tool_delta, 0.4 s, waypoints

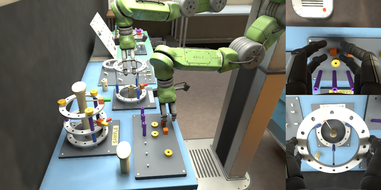R -62 388 855, 7 100 1, 7 0 -100, 126, tips 19 -81 142, 18 81 142, -18 81 142, -18 -82 142. L 102 513 638, 13 99 1, 7 0 -100, 28, tips 18 22 146, 18 -22 146, -18 -22 147, -18 22 147. Base. Camera 564, 0 54 84, 100 0 0

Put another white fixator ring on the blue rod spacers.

R499499506t499527508i501464509m501458509r501540509 L500500500t500500500i500500500m500500500r500500500 B500500500
